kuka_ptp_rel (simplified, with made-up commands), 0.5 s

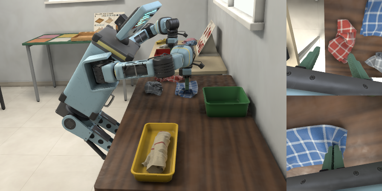R joints 134 22 -94 96 98 -89 74, 517 -61 51, 0 0 -100, -1 -100 0, 2. L joints 149 60 -90 117 111 -103 48, 436 284 161, 1 0 -100, -19 -98 0, 70. Torso joints 276. Base. Camera 475 -1737 645, -12 93 -35, 99 11 -6

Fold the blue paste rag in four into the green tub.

R: PTP_REL {A1 -2.20, A2 0.09, A3 -0.92, A4 0.13, A5 -1.74, A6 1.45, A7 -0.01}
R: GRIP(3.1)
